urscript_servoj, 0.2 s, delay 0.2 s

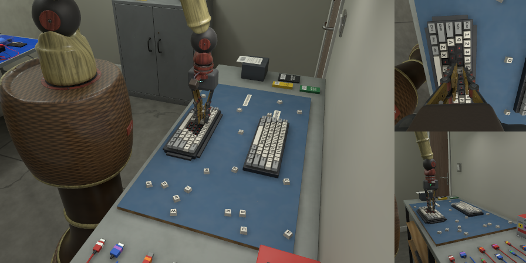R joints -9 15 41 108 1 16 -68, 449 71 61, 0 0 -100, 97 -23 0, 14. Torso joints 328. Base. Camera 532 -876 657, -9 82 -57, 99 11 0
servoj([-0.1641, 0.2568, 0.7204, 1.8824, 0.0159, 0.2794, -1.1855])
rq_move(229)
set_torso([0.328])
set_base([0.000, 0.000, 0.0000])

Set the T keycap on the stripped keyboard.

servoj([-0.1646, 0.2567, 0.7206, 1.8827, 0.0182, 0.2799, -1.1876])
rq_move(200)
set_base([0.000, 0.000, 0.0001])
